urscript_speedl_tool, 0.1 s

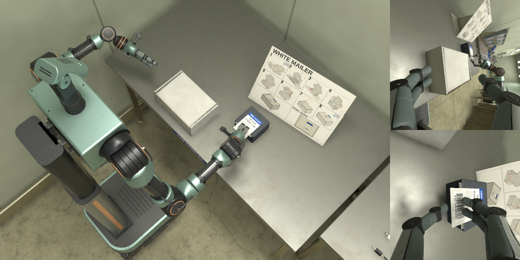R 136 1788 760, 22 75 63, 58 -62 53, 25, tips 0 -22 145, 12 20 146, -12 21 146. L -257 1679 1066, 80 48 -35, 25 -81 -52, 89, tips 0 54 145, 12 -52 147, -12 -53 147. Base. Camera 2672, -3 92 40, 100 4 0

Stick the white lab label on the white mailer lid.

speedl(in_tool([-0.007, 0.034, 0.029, 0.00, 0.00, 0.00]), a=5) # right
rq_move(204) # right
set_thumb([0.000, 0.000, 0.000]) # right
set_index([0.000, 0.000, 0.000]) # right
set_middle([0.000, 0.000, 0.000]) # right
speedl(in_tool([0.000, 0.000, 0.000, 0.00, 0.00, 0.00]), a=5) # left
rq_move(74) # left
set_thumb([0.000, 0.000, 0.000]) # left
set_index([0.000, 0.000, 0.000]) # left
set_middle([0.000, 0.000, 0.000]) # left
set_base([0.000, 0.000, 0.00])
